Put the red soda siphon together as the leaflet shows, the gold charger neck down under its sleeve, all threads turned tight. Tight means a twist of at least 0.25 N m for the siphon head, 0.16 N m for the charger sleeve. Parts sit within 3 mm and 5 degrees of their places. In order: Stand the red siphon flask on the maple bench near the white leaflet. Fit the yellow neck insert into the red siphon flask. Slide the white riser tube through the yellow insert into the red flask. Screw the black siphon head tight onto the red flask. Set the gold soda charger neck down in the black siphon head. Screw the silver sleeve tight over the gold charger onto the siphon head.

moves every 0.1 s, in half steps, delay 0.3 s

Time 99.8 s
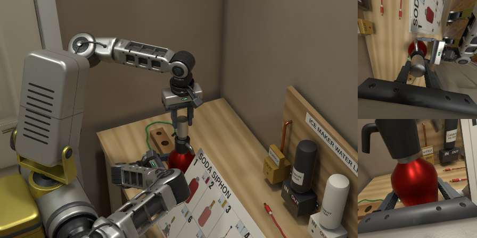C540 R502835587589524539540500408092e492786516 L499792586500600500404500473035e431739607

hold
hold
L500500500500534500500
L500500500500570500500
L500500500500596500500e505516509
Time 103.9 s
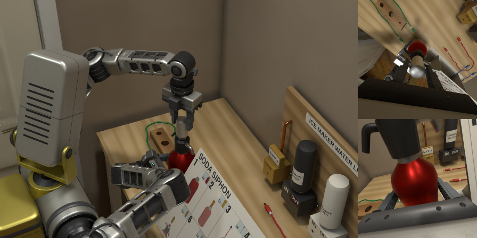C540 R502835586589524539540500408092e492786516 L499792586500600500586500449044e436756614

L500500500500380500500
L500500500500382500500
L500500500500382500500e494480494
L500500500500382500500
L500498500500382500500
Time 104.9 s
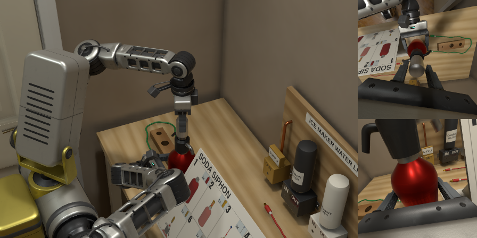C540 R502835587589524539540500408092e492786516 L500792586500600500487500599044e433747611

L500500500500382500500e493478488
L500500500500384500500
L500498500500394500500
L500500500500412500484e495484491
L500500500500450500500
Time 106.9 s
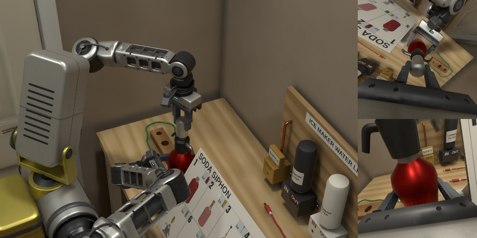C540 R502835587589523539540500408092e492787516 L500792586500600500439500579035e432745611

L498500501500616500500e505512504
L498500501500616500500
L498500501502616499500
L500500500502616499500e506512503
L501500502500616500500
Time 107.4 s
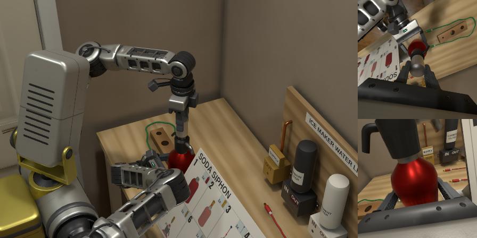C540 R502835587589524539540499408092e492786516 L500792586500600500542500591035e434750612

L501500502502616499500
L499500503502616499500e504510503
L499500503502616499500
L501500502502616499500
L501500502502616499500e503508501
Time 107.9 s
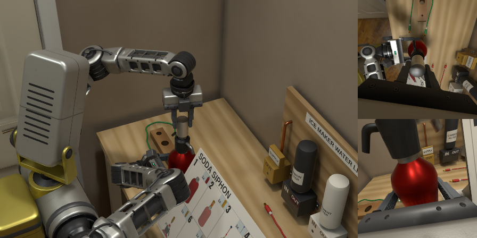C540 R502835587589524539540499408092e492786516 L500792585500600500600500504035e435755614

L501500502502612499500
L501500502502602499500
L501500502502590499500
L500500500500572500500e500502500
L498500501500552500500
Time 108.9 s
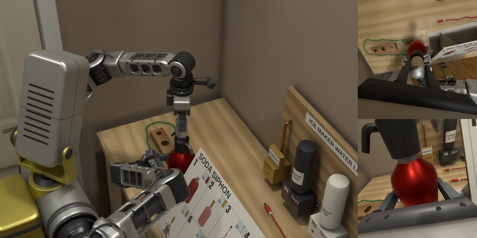C540 R502835587590524538539499408092e491787516 L500792586501600500496500400035e437759614

L500500500500516500500
L500500500500514500500
L498500501500510500500
hold
L500500500
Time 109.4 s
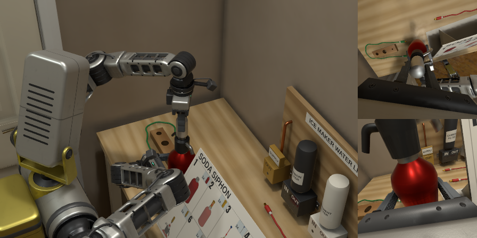C540 R502835587589524538539500408092e491787516 L500792586500600500487500401035e437759614

hold
L500500500500502500490
hold
L498500501500504500500
L500500500500512500500
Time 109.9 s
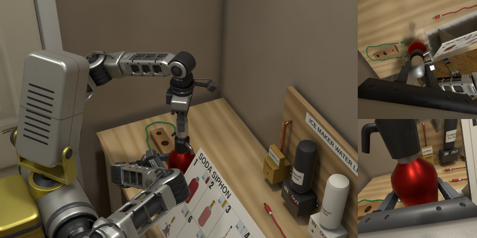C540 R502835587589524538539500408092e491787516 L500792586500600500483500401035e437760614

L500500500500518500500
L500500500500516500500
hold
hold
R500500500500500500500
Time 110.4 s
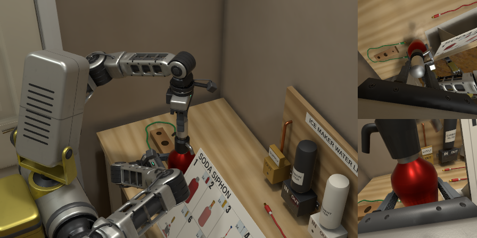C540 R502835587590524537538500408092e491787516 L500792586500600500478500403035e437760614

hold
hold
hold
R500500500500500500500
hold
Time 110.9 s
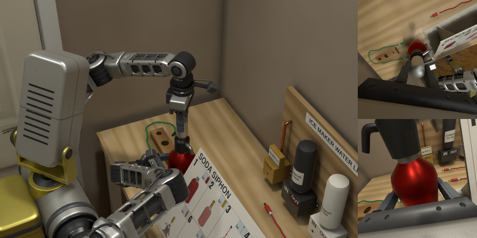C540 R502835587590524536537500407092e491787517 L500792586500600500474500403035e437760614

hold
hold
R500500500500500500518 L500500500500500500521
hold
hold
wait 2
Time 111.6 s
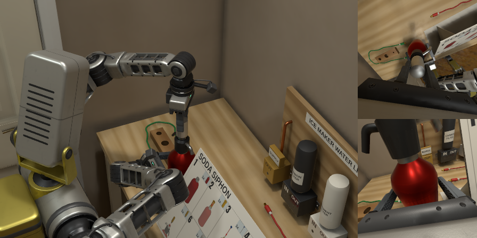C540 R502835587590524536537500407110e491787517 L500792586500600500474500403035e437760614

hold
hold
R488496495500496500500 L500490500
R473492488500494500500 L500472500
R461488483 L500458500502500499500
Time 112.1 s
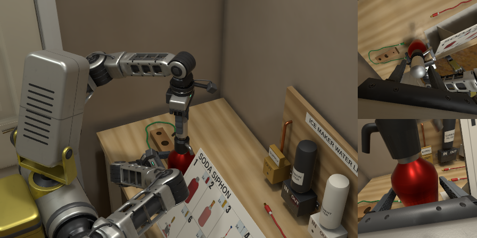C540 R502835587590524536537500407110e491787517 L500792586500600500474500403056e437760614

R453486480 L502454499502502495500e497470490
R448488481502500504500 L504454500503502485500e478462498
R451488481504498511500e494490506 L507458501504500470500e464470513
R456492486509498525500e505476497 L507458501506500462500
R458494491517498539500e515480490 L508454502506500462500
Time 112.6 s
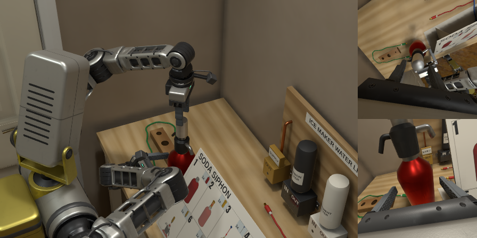C540 R493833582589524539540500408110e490786517 L500783586503600501473501404056e437756613

R458492494520500548500e523482483 L509454500505500468500
R456488495519500551500e527488478 L506458499504500477500
R459488495517502543500e520498482 L504472498502500487500
R466492496510502531500
R478494498505502518500
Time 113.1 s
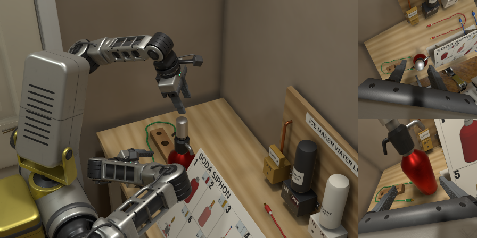C540 R481830579577546544537525410110e493782515 L502771586534594506476515404056e428750616

hold
L500500500
hold
hold
hold
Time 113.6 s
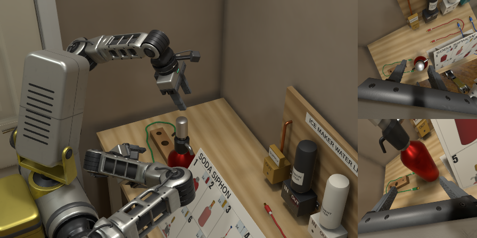C540 R474828578567558547529538412110e496782513 L502769586537593507477517404056e427749617

hold
hold
hold
hold
hold
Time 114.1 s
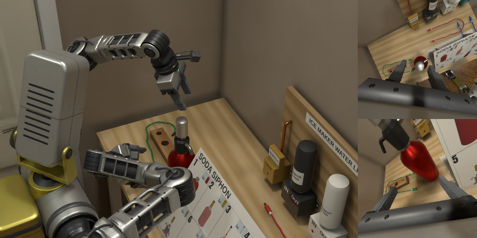C540 R474828578567558547529537412110e496782513 L502769586537593507477517404056e427749616

hold
hold
hold
hold
hold
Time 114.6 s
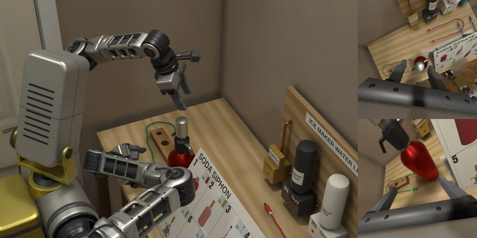C540 R474828578567558547529537412110e496782513 L502769586537593507477517404056e427749616

done
